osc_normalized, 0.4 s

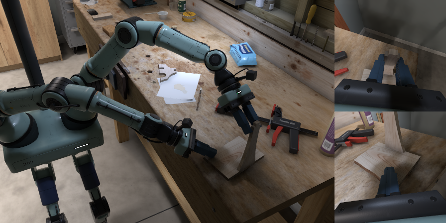R 420 458 30, 54 74 -40, 81 -58 0, 0. L 490 536 168, 78 12 -62, 16 -99 1, 28. Camera 964 23 744, -70 35 -62, 44 90 0

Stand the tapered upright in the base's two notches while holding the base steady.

[0.000, 0.000, 0.000, 0.000, 0.000, 0.000, 1.00, 0.000, 0.002, 0.008, 0.003, -0.009, 0.003, -0.32]
